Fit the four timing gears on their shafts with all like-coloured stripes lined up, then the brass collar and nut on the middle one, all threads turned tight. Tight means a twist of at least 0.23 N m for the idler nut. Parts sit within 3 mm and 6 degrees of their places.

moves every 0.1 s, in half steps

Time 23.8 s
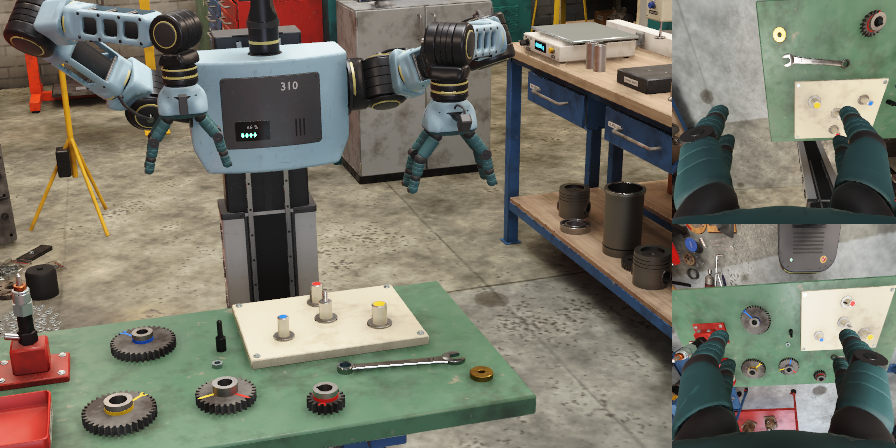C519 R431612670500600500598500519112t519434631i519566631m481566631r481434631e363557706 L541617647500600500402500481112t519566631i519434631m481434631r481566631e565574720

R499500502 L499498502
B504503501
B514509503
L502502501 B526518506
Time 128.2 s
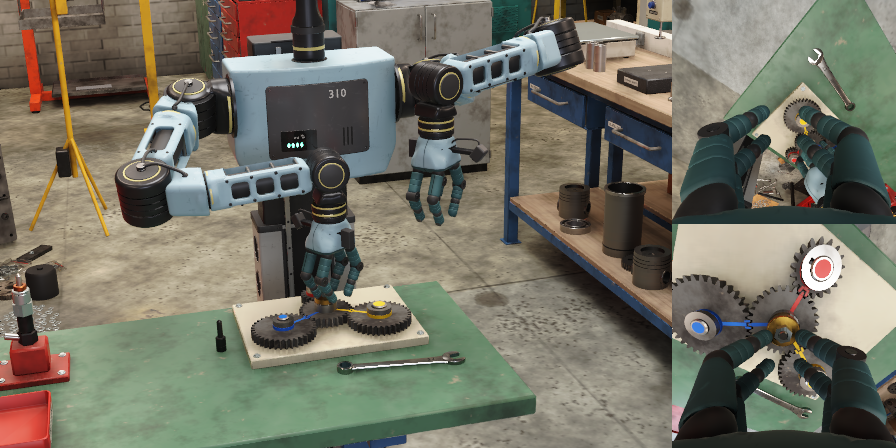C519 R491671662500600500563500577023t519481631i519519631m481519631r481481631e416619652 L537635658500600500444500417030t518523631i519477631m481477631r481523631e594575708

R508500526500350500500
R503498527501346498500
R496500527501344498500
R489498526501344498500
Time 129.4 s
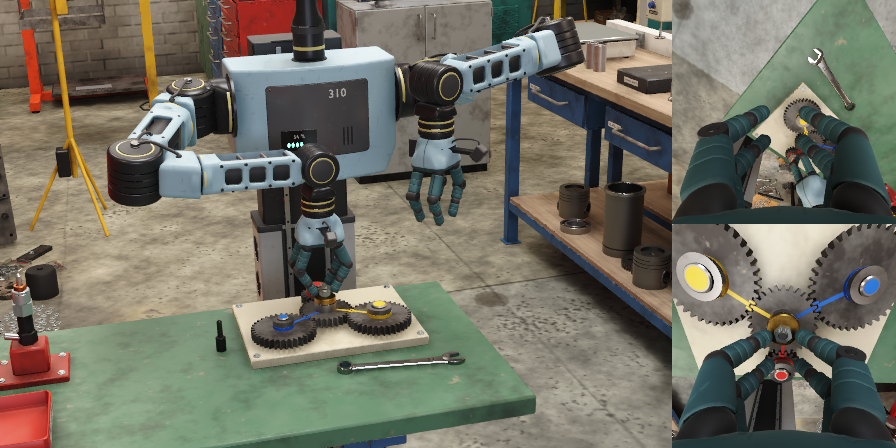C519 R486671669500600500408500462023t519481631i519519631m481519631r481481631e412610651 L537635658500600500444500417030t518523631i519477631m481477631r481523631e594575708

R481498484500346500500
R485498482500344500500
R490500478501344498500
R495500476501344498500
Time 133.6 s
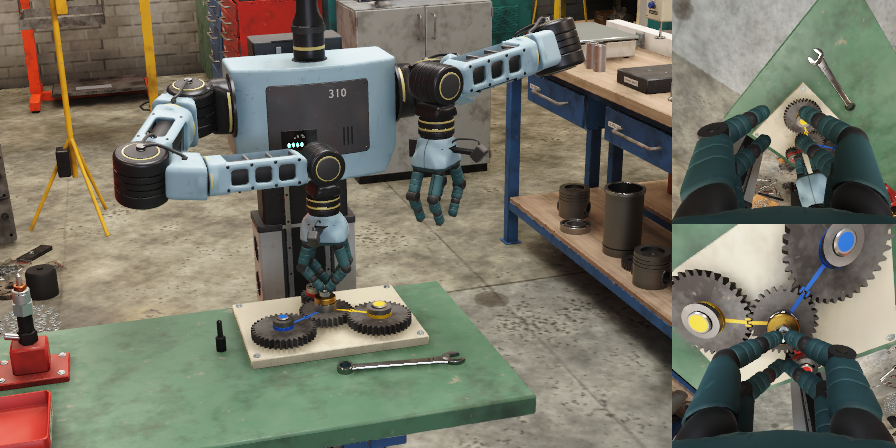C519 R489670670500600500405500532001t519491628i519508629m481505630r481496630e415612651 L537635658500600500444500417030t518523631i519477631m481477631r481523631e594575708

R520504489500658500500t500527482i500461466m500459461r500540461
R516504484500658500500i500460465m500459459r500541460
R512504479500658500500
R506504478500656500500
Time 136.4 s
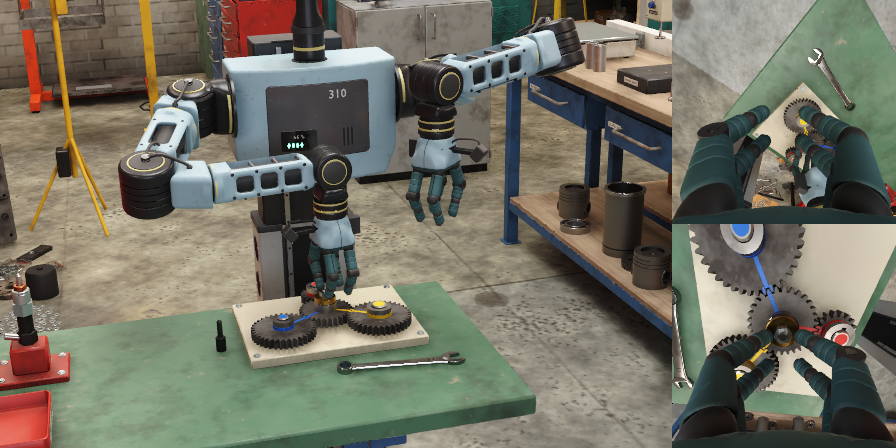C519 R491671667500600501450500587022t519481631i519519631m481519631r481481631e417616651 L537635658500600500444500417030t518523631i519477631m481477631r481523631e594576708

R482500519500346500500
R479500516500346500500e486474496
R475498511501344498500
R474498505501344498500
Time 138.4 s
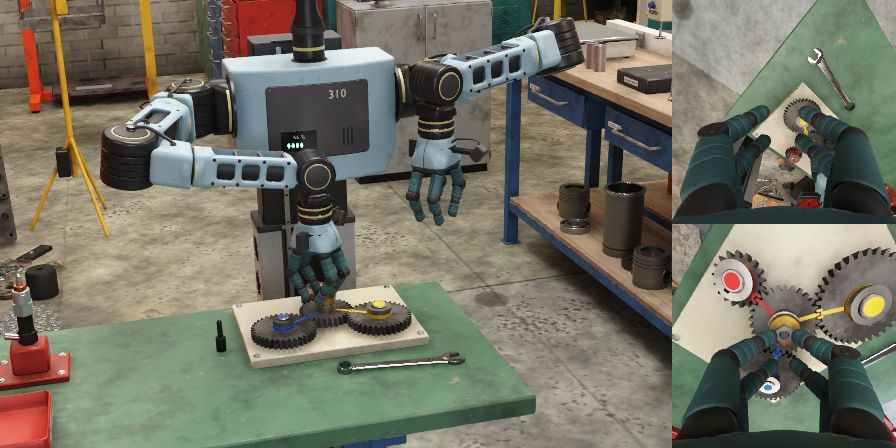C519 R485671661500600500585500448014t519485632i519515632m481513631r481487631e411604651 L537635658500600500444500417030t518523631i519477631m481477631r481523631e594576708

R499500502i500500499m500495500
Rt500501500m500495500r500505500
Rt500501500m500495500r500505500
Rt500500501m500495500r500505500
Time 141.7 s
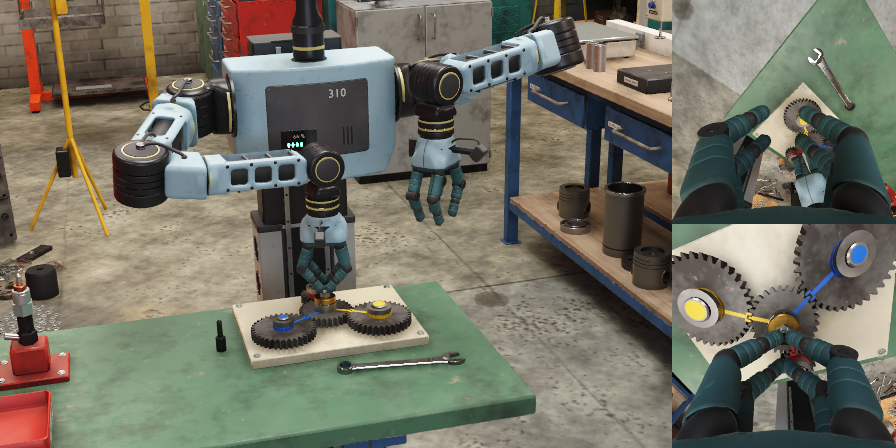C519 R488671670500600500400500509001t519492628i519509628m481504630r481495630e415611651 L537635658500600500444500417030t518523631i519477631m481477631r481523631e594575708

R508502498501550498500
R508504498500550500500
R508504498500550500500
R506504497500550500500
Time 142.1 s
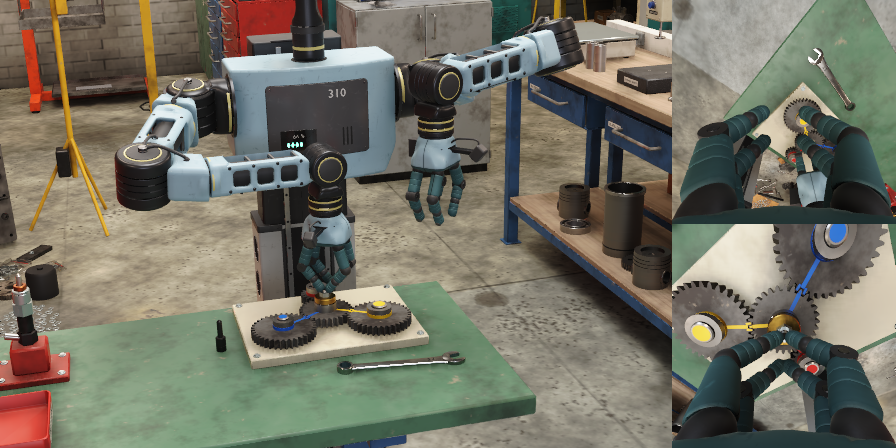C519 R490671669500600500407500536001t519492628i519509628m481504630r481495630e416612651 L537634658500600500444500417030t518523631i519477631m481477631r481523631e594575708

R506504497500548500500
R505504496500540500500
R504504498500530500500
R501502498501522498500
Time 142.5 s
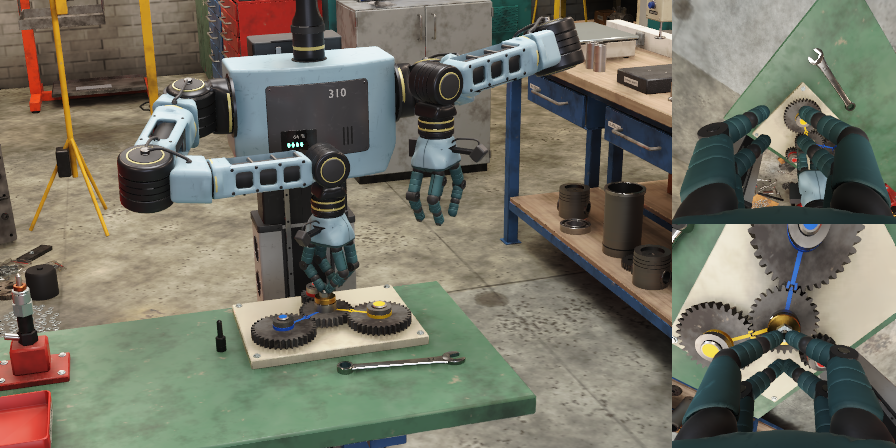C519 R490671669500600500417500555001t519492628i519509628m481504630r481495630e417613651 L537634658500600500444500417030t518523631i519477631m481477631r481523631e594575708

R501502498501518498500
R501504498500518500500
R501504498500520500500
R502504497500528500500
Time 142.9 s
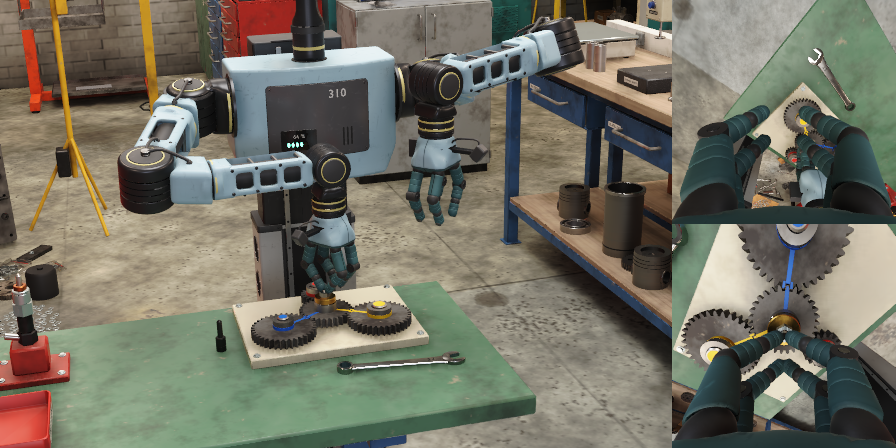C519 R491671669500600500424500565001t519492628i519509628m481504630r481495630e417614651 L537634658500600500444500417030t518523631i519477631m481477631r481523631e594575708

R503504495500536500500
R503504495500534500500
R502504497500528500500
R501504498498522499500
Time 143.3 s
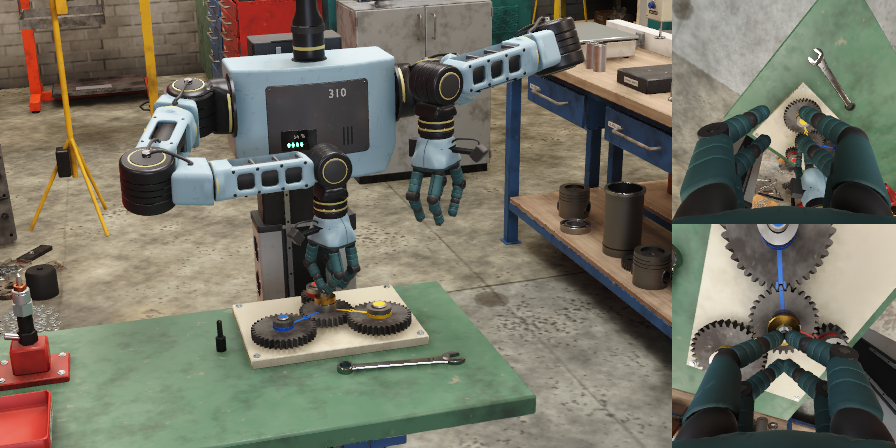C519 R491671668499600500436499577001t518492628i519509628m481504630r481495630e417614651 L537634658500600500444500417030t518523631i519477631m481477631r481523631e594575708

R501502498499520497500
R501502498501520498500
R499500502500498500500
hold
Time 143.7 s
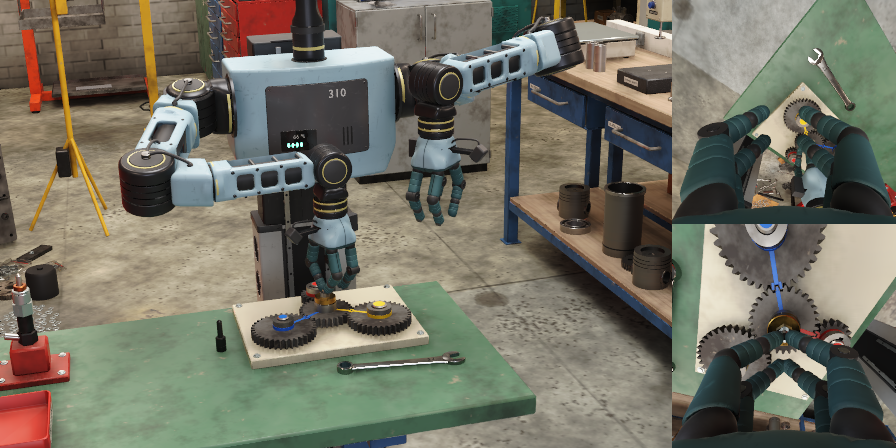C519 R492671668500600501442499581001t518492628i519509628m481504630r481495630e417615651 L537635658500600500444500417030t518523631i519477631m481477631r481523631e594576708

hold
hold
hold
R500500500500508500500
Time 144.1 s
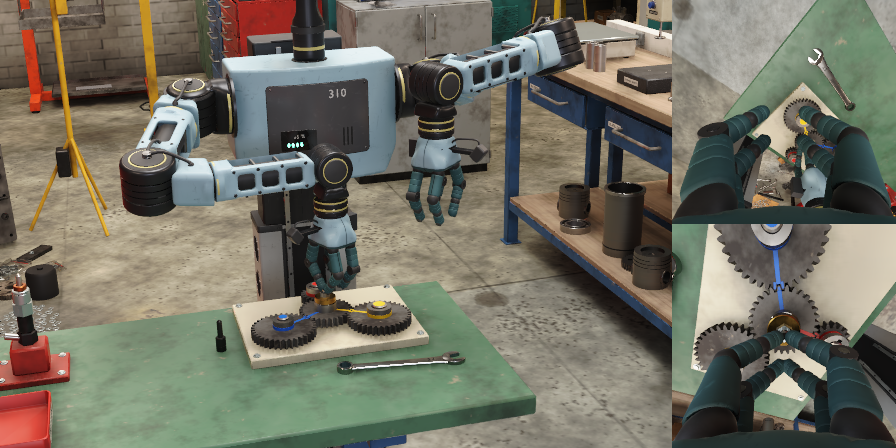C519 R492671668499600500439500579001t518492628i519509628m481504630r481495630e417615651 L537635658500600500444500417030t518523631i519477631m481477631r481523631e594575708

R500500500500514500500
R501500498500520500500
R501500498500520500500
R501500498498516499500
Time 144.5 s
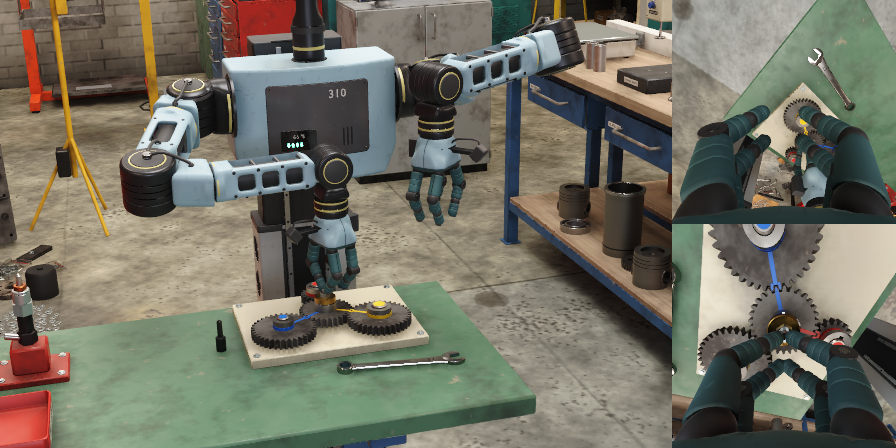C519 R492671667499600501445499584001t518492628i519509628m481504630r481495630e418615651 L537635658500600500444500417030t518523631i519477631m481477631r481523631e594575708

R500500500
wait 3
Rt501524484i500463471m500462465r500538465
Rt501512493i500478487m500479484r500521484
Rt501495501i500501500m500504498r500496498
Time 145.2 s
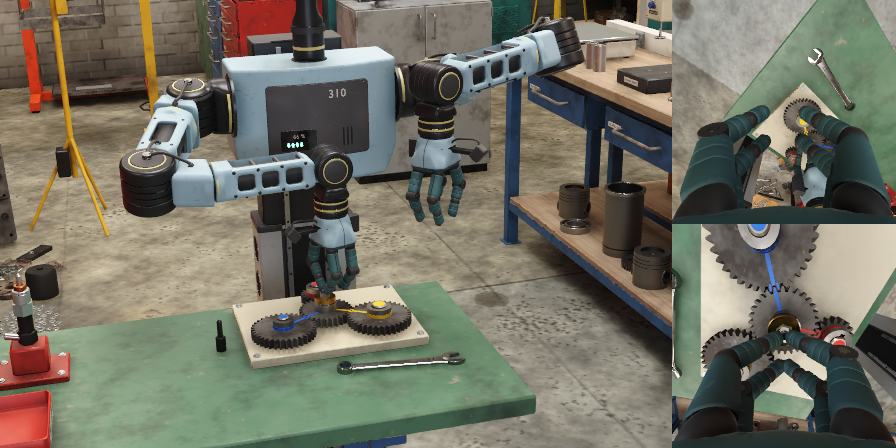C519 R492671667500600500448500585001t518492628i519509628m481504630r481495630e418615651 L537635658500600500444500417030t518523631i519477631m481477631r481523631e594575708

R500500500500502500500t501489503i500510503m500515501r500486501
Rt501487503i500512503m500514502
Rt501488503i500513503
Rt500497501i500511502
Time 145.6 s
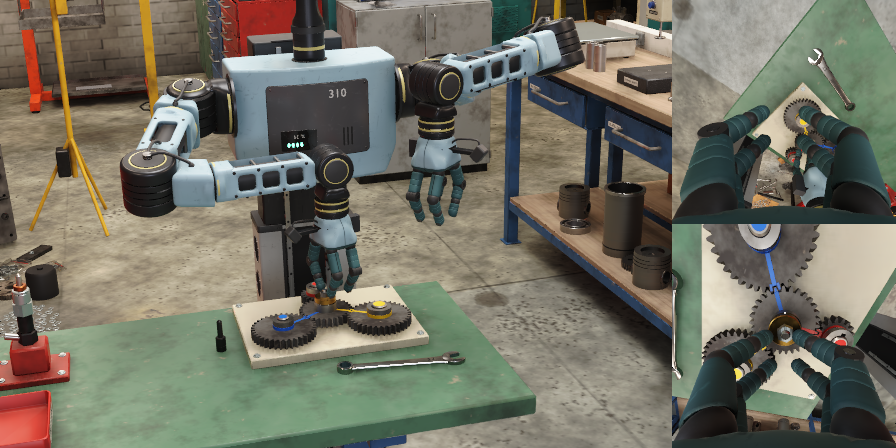C519 R492671667499600500449500586023t519480631i519518631m481517631r481483630e418615651 L537635658500600500444500417030t518523631i519477631m481477631r481523631e594575708

R498500503t500501500i500503501
R498488503i500498500
R495470501
R489446496
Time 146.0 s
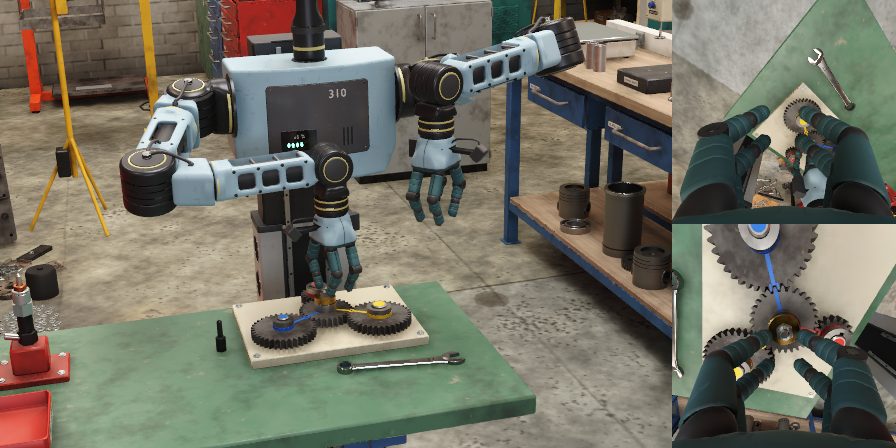C519 R492669667500600500449500586024t519480631i519521631m481519631r481481631e418614651 L537635658500600500444500417030t518523631i519477631m481477631r481523631e594575708

R477426489
R458412478
R434404466
R412408453
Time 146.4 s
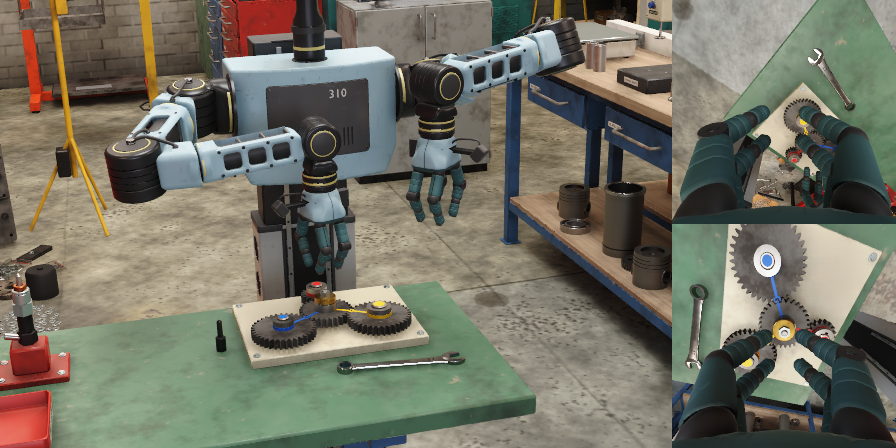C519 R486656664500600500449500586023t519481631i519520631m481519631r481481631e411608651 L537635658500600500444500417030t518523631i519477631m481477631r481523631e594575708

R396416444
R385428440
R381438435
R384446437
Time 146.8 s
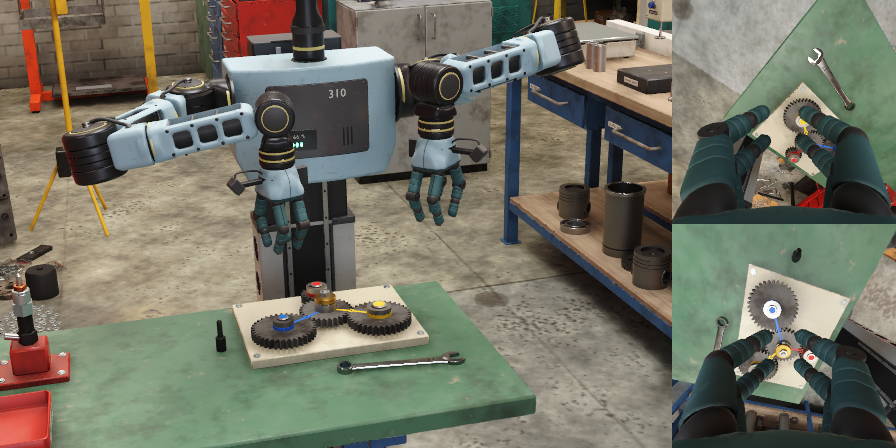C519 R468643654500600500449500586023t519481631i519520631m481519631r481481631e393603657 L537635658500600500444500417030t518523631i519477631m481477631r481523631e594576708

R393452442
R408460451
R425468461
R448478474
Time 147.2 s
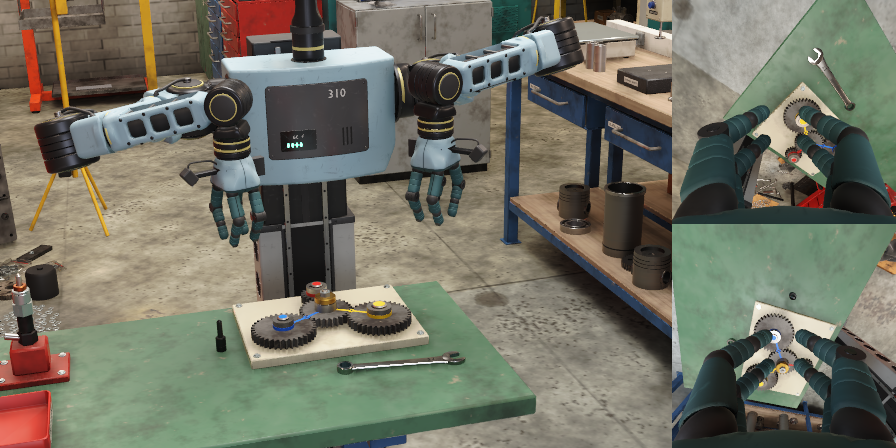C519 R452636645500600500449500586023t519481631i519520631m481519631r481481631e381600666 L537634658500600500444500417030t518523631i519477631m481477631r481523631e594576708

R470488487
R489494496
hold
hold
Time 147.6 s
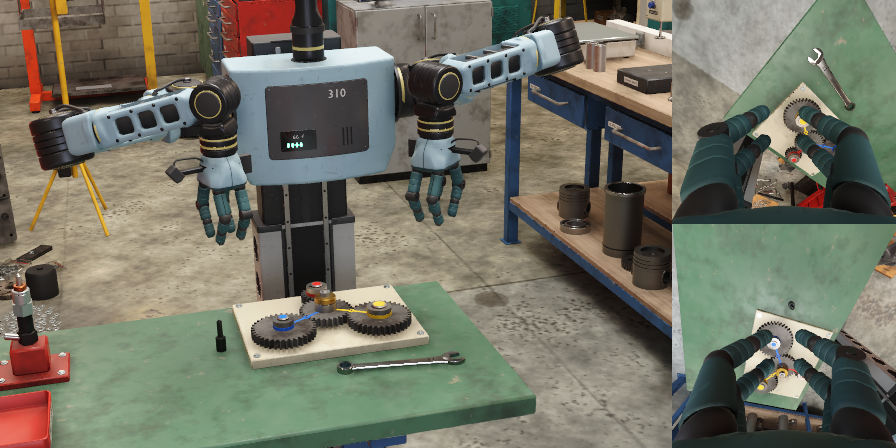C519 R448634643500600500449500586023t519481631i519520631m481519631r481481631e379600667 L537635658500600500444500417030t518523631i519477631m481477631r481523631e594575708

hold
hold
hold
hold
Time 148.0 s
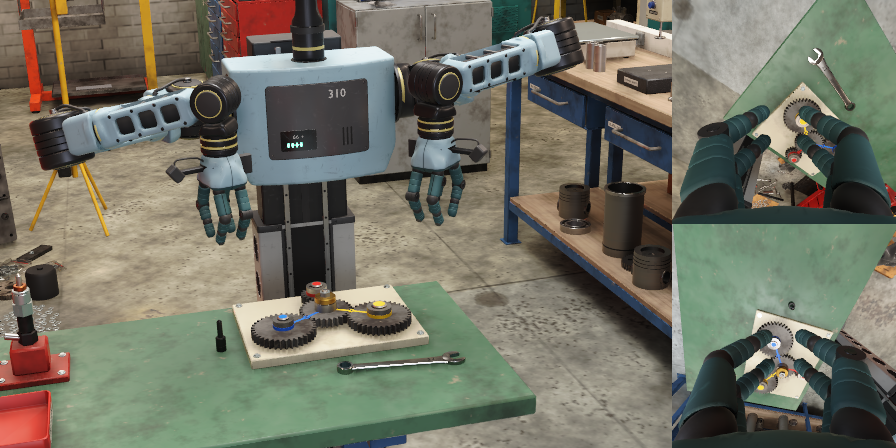C519 R449634643499600500449500586023t519481631i519520631m481519631r481481631e379600667 L537635658500600500444500417030t518523631i519477631m481477631r481523631e594575708

hold
hold
hold
hold
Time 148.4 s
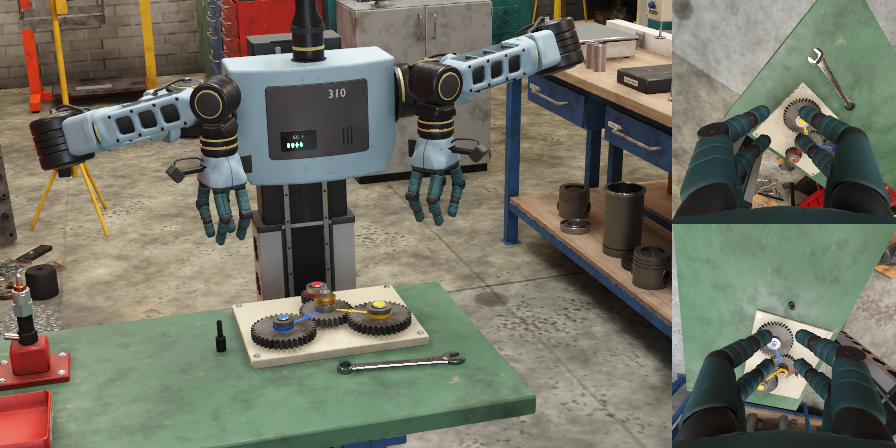C519 R449634643499600500449500586023t519481631i519520631m481519631r481481631e379600667 L537635658500600500444500417030t518523631i519477631m481477631r481523631e594575708

done
